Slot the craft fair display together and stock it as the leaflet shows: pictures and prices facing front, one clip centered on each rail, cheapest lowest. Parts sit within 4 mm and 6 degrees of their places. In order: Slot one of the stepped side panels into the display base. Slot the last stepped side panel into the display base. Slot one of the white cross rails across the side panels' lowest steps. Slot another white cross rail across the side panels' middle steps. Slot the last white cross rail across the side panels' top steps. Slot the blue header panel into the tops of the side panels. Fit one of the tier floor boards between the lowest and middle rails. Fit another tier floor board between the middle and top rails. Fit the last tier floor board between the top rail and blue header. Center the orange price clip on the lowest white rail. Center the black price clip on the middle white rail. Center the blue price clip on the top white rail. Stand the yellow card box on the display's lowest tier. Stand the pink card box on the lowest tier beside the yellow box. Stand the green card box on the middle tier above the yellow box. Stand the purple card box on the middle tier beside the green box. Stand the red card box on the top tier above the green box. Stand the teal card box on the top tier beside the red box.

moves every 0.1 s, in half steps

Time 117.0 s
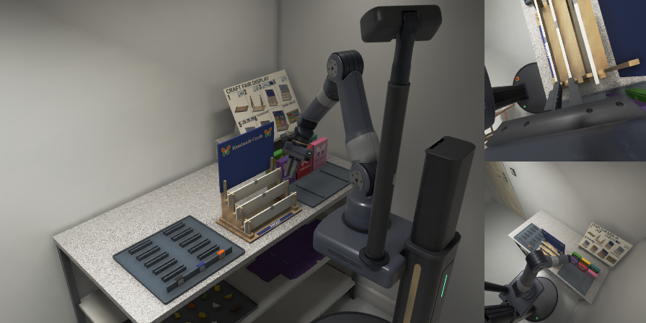C528 R543725630469590470431501573016e583605600

R451502411508498491500
R448504414508498491512
R444508416508500491500
R441512416507500493500
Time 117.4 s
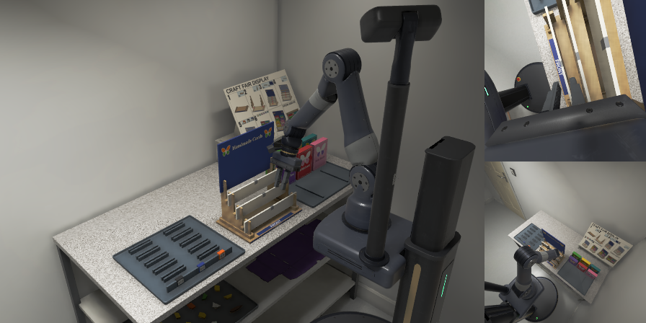C528 R531726611476594476431500572025e577601588

R440514418507500493500
R437514421507500493500
R437516421507500493500
R437518423508500494500
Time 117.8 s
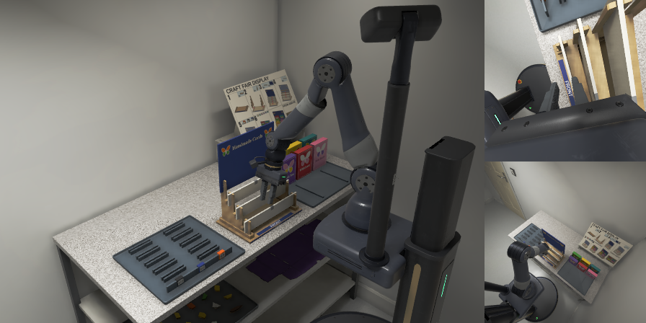C528 R517729593482597482431500572028e568602580

R436518425508500494500
R433522425507500493500
R432522426507500493500
R433524428507500493500
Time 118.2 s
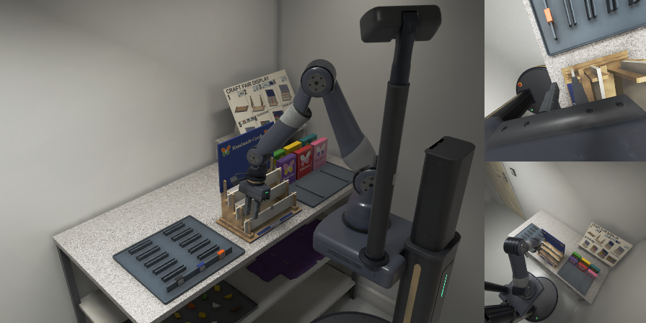C528 R502734576487598488431500572028e556606571

R435528429507500493500
R435530432507500493500
R434532433507500493500
R437532439507500493500
